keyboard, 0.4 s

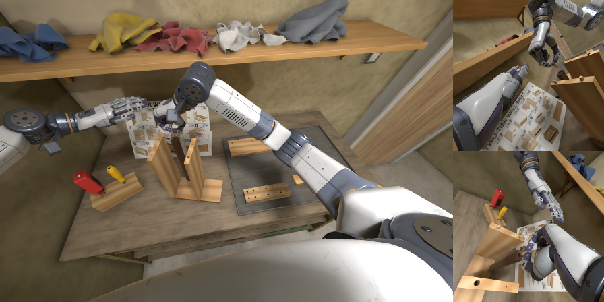R -182 389 386, -6 100 4, -95 -7 31, 0, tips 18 35 107, 19 53 108, 6 45 64, -10 42 57, -22 41 52. L -328 391 403, 43 84 32, -67 54 -52, 30, tips 56 -104 74, 27 -144 97, 4 -154 102, -18 -145 97, -40 -123 85. Base. Head -14 52. Camera 738, 0 79 61, 100 0 0

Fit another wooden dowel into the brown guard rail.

R> a1 f7 L> x1
